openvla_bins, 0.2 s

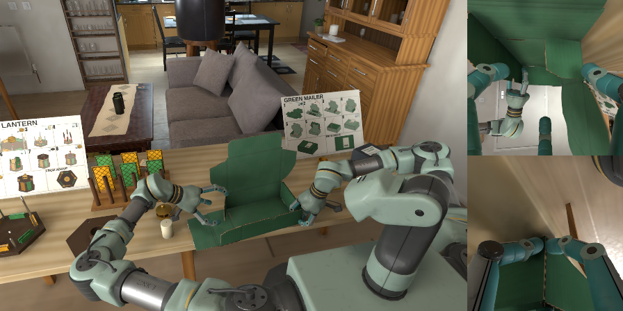R 241 231 1065, -24 73 64, -69 33 -64, 4, tips 0 -11 142, 7 5 142, -10 5 142. L -58 171 1004, 77 31 56, -57 -6 82, 95, tips 0 56 147, 48 -28 147, -48 -28 147. Base. Camera 1605, 1 -83 -56

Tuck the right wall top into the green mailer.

129 129 129 128 128 128 0 128 123 132 135 132 134 122 131 134 129 126 126 124 125 125 170 128 127 128 127 129 128 128 128 128 128 128 128
